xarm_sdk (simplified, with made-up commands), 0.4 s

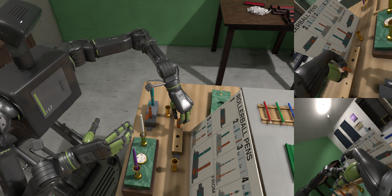R 427 -77 288, -1 100 0, 97 1 24, 96, tips 15 -12 123, 21 106 124, 4 106 125, -13 107 122, -28 104 102. L 559 189 81, 0 0 -100, -87 50 0, 15, tips 15 -31 125, 23 -62 126, 7 -62 125, -10 -40 65, -21 -39 60. Camera 726 -404 801, -34 64 -69, 91 42 -5
right.set_servo_cartesian([426.6, -77.0, 288.5, 89.6, -76.1, -178.8])
right.set_gripper_position(850)
right.move_thumb(14.9, -12.0, 123.1)
right.move_index(21.1, 105.6, 124.2)
right.move_middle(3.9, 106.3, 125.3)
right.move_ring(-12.6, 106.7, 121.6)
right.move_little(-28.1, 104.3, 102.2)
left.set_servo_cartesian([559.0, 189.1, 80.7, 180.0, -0.1, -119.9])
left.set_gripper_position(137)
left.move_thumb(14.9, -31.4, 124.5)
left.move_index(23.4, -61.7, 125.8)
left.move_middle(6.7, -62.1, 125.1)
left.move_ring(-9.9, -39.8, 65.5)
left.move_little(-21.5, -39.1, 59.6)

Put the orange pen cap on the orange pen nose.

right.set_servo_cartesian([426.4, -77.0, 288.6, 89.5, -76.0, -178.7])
left.set_servo_cartesian([558.9, 188.9, 74.7, 180.0, -0.1, -119.9])
left.set_gripper_position(0)
left.move_thumb(15.0, -36.8, 124.5)
left.move_index(23.7, -53.5, 125.4)
left.move_middle(6.7, -56.0, 125.2)
left.move_ring(-9.9, -39.9, 65.2)
left.move_little(-21.1, -39.4, 59.0)
